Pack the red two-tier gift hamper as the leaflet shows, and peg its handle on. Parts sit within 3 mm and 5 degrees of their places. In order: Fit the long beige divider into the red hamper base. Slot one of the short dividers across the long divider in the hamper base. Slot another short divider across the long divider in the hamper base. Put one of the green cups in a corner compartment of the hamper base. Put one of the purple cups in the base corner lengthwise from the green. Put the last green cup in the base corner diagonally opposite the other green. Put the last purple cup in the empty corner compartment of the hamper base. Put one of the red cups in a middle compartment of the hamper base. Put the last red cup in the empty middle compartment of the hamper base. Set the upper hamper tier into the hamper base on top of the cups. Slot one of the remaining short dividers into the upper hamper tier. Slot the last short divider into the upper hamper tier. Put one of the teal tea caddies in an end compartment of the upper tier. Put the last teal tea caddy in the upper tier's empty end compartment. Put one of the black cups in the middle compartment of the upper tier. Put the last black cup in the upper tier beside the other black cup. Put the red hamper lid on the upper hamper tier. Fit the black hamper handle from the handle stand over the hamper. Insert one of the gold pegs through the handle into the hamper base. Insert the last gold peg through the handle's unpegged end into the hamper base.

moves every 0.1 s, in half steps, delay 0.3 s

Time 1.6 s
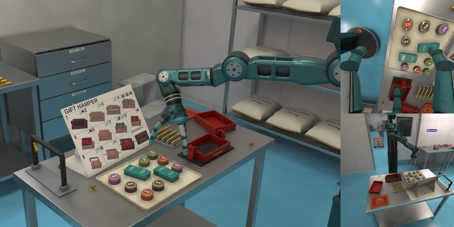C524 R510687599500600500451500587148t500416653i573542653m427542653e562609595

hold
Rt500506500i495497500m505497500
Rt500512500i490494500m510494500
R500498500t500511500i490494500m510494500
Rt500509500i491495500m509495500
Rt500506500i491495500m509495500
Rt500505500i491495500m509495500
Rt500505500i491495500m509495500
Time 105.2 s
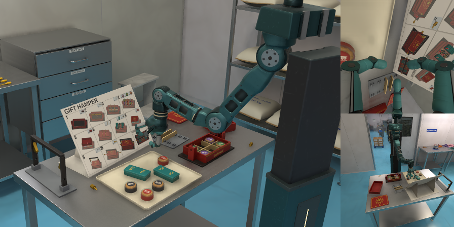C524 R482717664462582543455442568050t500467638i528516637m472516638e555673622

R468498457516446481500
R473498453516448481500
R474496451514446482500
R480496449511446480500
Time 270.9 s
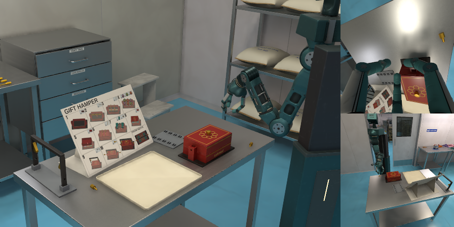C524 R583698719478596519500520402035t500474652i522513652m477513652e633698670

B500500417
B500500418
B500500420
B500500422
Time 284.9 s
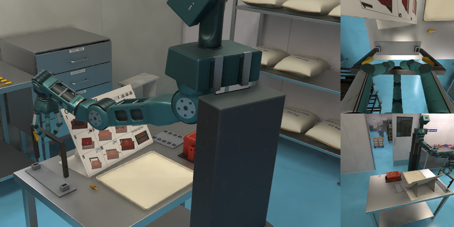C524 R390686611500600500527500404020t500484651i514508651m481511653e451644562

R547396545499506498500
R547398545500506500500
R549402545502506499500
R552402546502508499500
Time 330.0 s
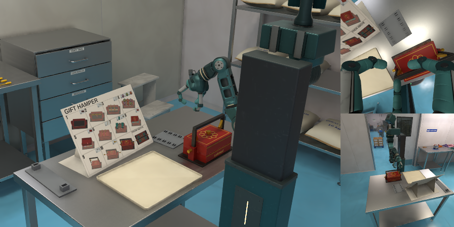C524 R531681677482597517597520485050t500467638i529517637m471517638e585683638

hold
hold
hold
hold
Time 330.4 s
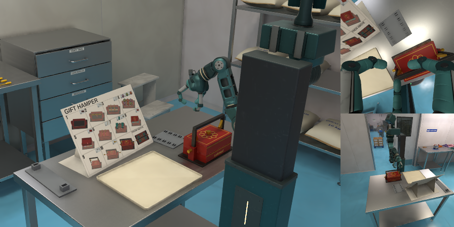C524 R531681677482597517597520485050t500467638i529517637m471517638e585683638

done
